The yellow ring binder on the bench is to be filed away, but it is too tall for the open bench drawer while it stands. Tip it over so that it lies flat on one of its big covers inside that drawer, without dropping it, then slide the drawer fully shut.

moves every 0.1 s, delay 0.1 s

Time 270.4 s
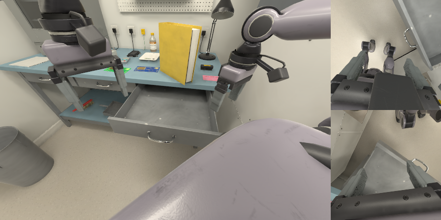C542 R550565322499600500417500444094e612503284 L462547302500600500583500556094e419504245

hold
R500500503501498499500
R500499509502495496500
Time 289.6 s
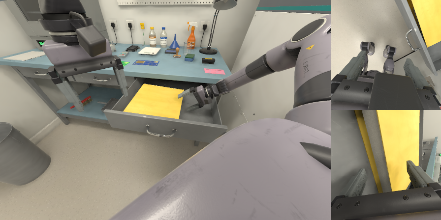C542 R525603372419557514444418511093e588518320 L462547302500600500583500556094e419504245

R502475496499500500460
R504463489497501501460
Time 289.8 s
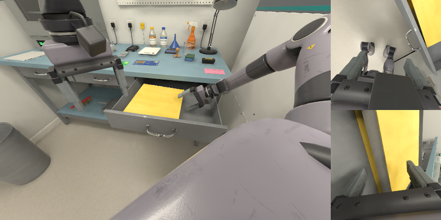C542 R526600371419557514444418511093e589514318 L462547302500600500583500556094e419504245

R505459481494502502500
R505466472488501504460
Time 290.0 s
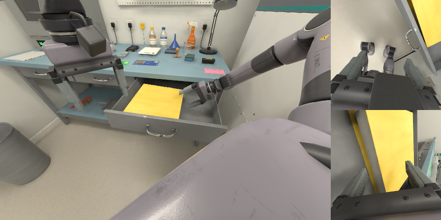C542 R527591368419556514445417514058e590506313 L462547302500600500583500556094e419504245

R504477464483499505460
R502487462481498505460
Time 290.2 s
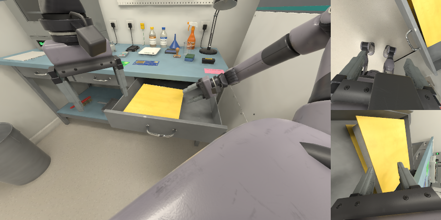C542 R528585362417555509448418522053e590501310 L462547302500600500583500556094e419504245

R500492464481498504460
R499494465480498503500
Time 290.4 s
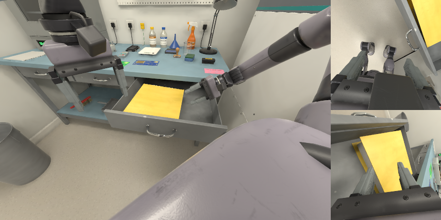C542 R528582354415552500451420533048e589499308 L462547302500600500583500556094e419504245

R500494464480498502467
R500494463480498501500
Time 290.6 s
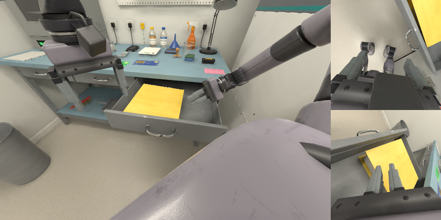C542 R528581346414550491452424544013e587497308 L462547302500600500583500556094e419504245

R500495462481499499500
R502497460482502498500
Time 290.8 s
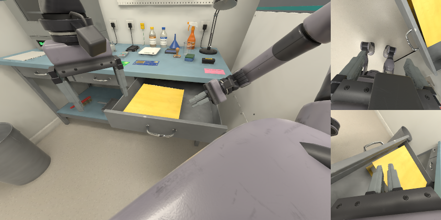C542 R528580338414548483451431554013e586494306 L462547302500600500583500556094e419504245

R505500458484506496500
R506508463489510493500e506489483
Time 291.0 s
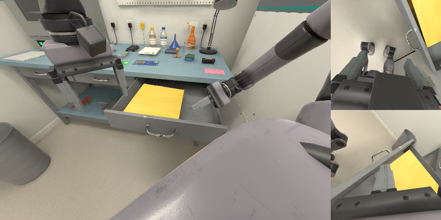C542 R528580329414547480452440564000e585491304 L462547302500600500583500556094e419504245

R506516469493513491500e511493483
R506521475495515491500
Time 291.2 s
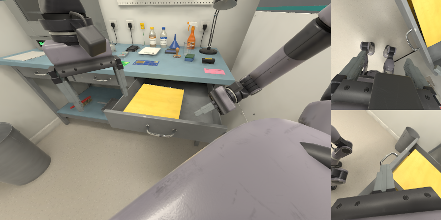C542 R530581323415550482454446570000e586490302 L462547302500600500583500556094e419504245

R507522480496516490500
R507522485497516489500
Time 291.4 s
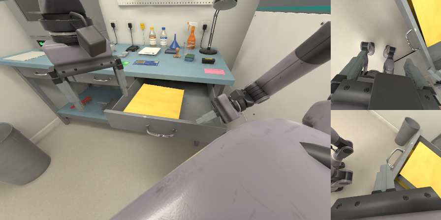C542 R531587316418556492460453579000e589489298 L462547302500600500583500556094e419504245

R507522489497515490500
R507522495496514491500
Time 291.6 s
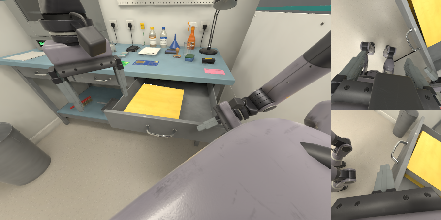C542 R533592313422562500467458585000e592490296 L462547302500600500583500556094e419504245

R508520502496514491500
R508515509496513493500
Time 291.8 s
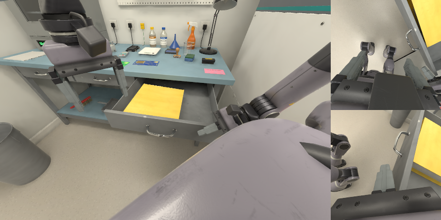C542 R534597313426567506474463589000e595492296 L462547302500600500583500556094e419504245

R509509516496512496500
R510505524496514498500
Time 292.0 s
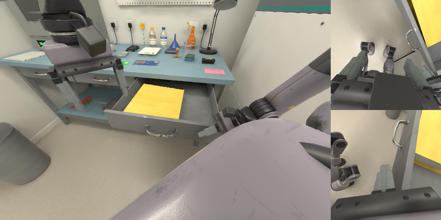C542 R536599315430571511481467592000e596493296 L462547302500600500583500556094e419504245

R510502530497516500500
R513502538497518501500
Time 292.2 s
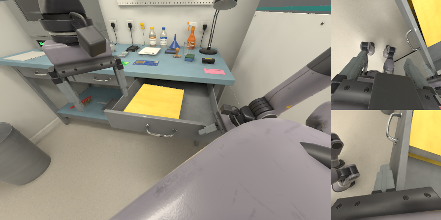C542 R538600320432571517491470595000e597494296 L462547302500600500583500556094e419504245

R515502541497519502500
R514502540498519502500
